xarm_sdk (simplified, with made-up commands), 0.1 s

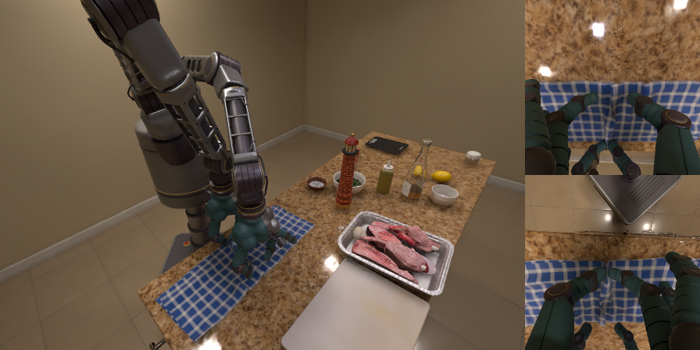R 288 -446 949, -2 2 -100, 67 74 0, 0, tips 0 -28 230, 37 124 232, 0 1 231, -37 125 232. L 401 -584 960, 1 0 -100, -67 -74 -1, 63, tips 0 48 232, 37 -154 215, 0 -44 234, -37 -154 215. Camera 466 -1155 1679, -4 84 -53, 100 1 -6
right.set_servo_cartesian([288.3, -446.2, 949.1, 179.8, -1.9, 138.2])
right.set_gripper_position(1)
right.move_thumb(0.0, -27.6, 230.1)
right.move_index(36.8, 123.9, 232.2)
right.move_middle(0.0, 1.0, 231.3)
right.move_ring(-36.8, 124.7, 231.9)
left.set_servo_cartesian([400.8, -583.8, 960.5, -179.7, -0.3, -42.1])
left.set_gripper_position(267)
left.move_thumb(0.0, 47.6, 231.7)
left.move_index(36.8, -154.0, 215.3)
left.move_middle(0.0, -44.0, 234.2)
left.move_ring(-36.8, -154.4, 214.9)

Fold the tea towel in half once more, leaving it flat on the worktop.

right.set_servo_cartesian([288.5, -446.4, 948.8, 179.8, -1.9, 138.2])
right.set_gripper_position(0)
right.move_thumb(0.0, -14.3, 225.5)
right.move_index(36.9, 124.3, 231.9)
right.move_middle(0.0, -17.3, 221.3)
right.move_ring(-36.9, 124.3, 232.1)
left.set_servo_cartesian([400.9, -584.0, 965.4, -179.6, -0.1, -42.1])
left.set_gripper_position(348)
left.move_thumb(0.0, 56.9, 231.8)
left.move_index(36.9, -163.1, 207.6)
left.move_middle(0.0, -53.9, 234.4)
left.move_ring(-36.9, -164.0, 206.6)
